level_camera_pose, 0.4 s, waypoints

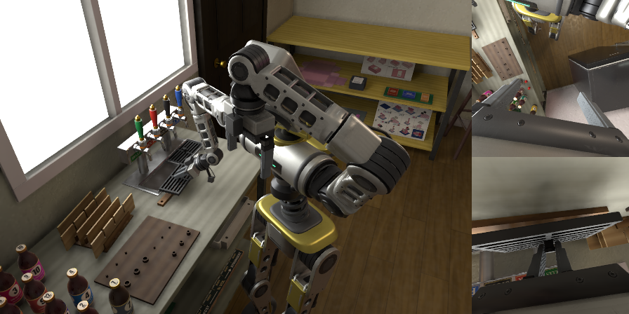R -268 1052 1304, -80 58 15, -19 0 -98, 19. L 19 481 651, 0 100 0, 57 0 -82, 110. Base. Camera 1124, -1 59 81, 100 1 0
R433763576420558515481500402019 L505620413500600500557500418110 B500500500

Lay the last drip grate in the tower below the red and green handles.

R415762589421557521475500403000
